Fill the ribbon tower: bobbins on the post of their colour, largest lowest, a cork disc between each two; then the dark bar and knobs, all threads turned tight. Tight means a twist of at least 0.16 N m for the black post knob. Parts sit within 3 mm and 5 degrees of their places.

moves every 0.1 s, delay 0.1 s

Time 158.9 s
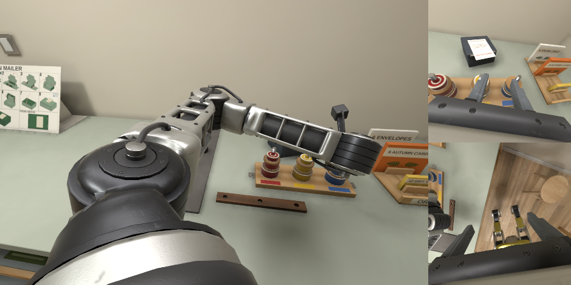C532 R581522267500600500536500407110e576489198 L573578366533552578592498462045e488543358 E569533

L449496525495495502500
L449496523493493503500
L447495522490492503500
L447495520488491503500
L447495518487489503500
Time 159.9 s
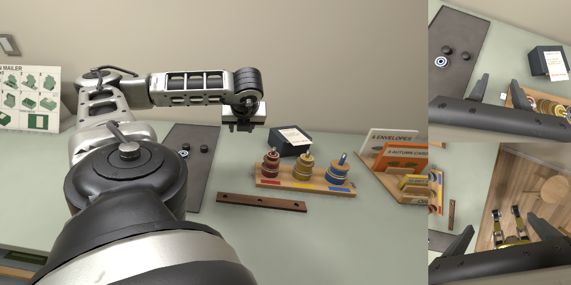C532 R581522267500600500536500407110e576489198 L515577389504583556600498495045e440534346 E569533

L449521516488490501500
L451524516489491500500
L453526516490492500500
L454528515491492500500e488501489
L456529515491493499500e491504492
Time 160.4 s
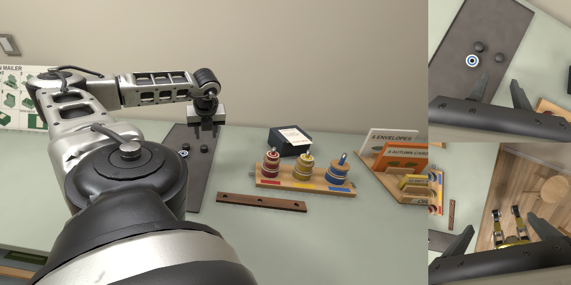C532 R581521267500600500536500407110e576489198 L488589398496593537599499513045e430532338 E569533

L458529515491493499500
L462527513492494499500
L477516507
L493504502499499500500
hold
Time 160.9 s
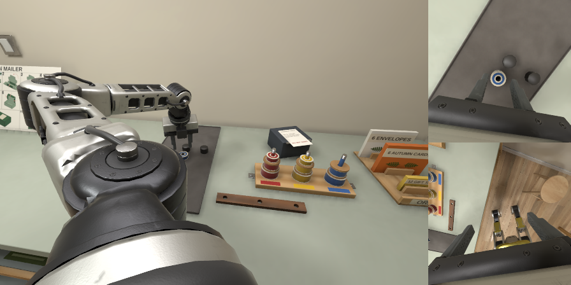C532 R581522266500600500536500407110e576489198 L470603404495597524598500522045e428534336 E569533

hold
L501511499
L501521498
L501521498
L501515499
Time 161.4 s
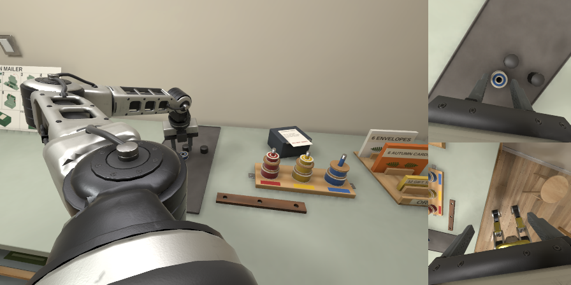C532 R581522267500600500536500407110e576489198 L470608403494597524597500523045e429534337 E569533

L501507500
L500502500
hold
L500500500500500500487
hold
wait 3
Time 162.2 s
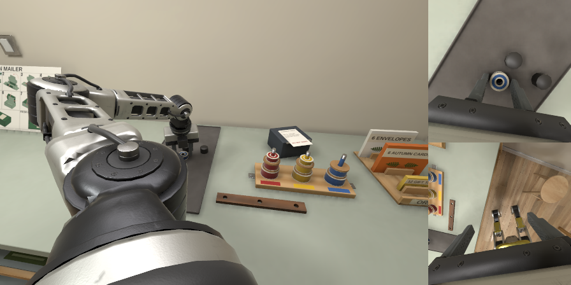C532 R581522267500600500536500407110e576489198 L471611403494597524597500522045e430534338 E569533

hold
hold
hold
L500500500500500500493
L500500500500500500504
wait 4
L501484500e496503496
L505469499500501500500
L520467494500503500500
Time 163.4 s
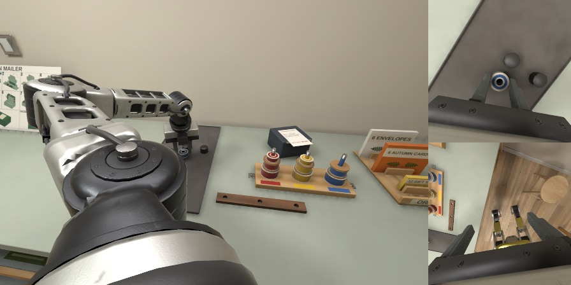C532 R581522267500600500536500407110e576489198 L472604403495597524598500522037e429534337 E569533

L536471490500505500500
L546475488500506500500
L549479487500507500500
L550481487500508500500e522505518
L551481487500509500500
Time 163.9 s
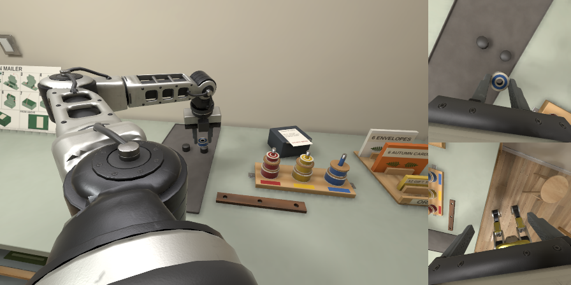C532 R581522267500600500536500407110e576489198 L495590396497597525599500510037e436534343 E569533

L552481487500509500500
L552481487500510500500
L552483488499511500500
L552484488499513500500
L553485489500515500500
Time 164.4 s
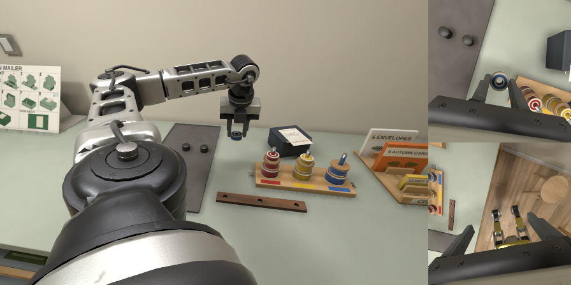C532 R581521267500600500536500407110e576489198 L524580389502597524599501489037e455535354 E569533

L553487489501516499500
L554491488500517499500
L554495486500517500500
L555497485500518500500e543499505
L554499484500518500500e543498502
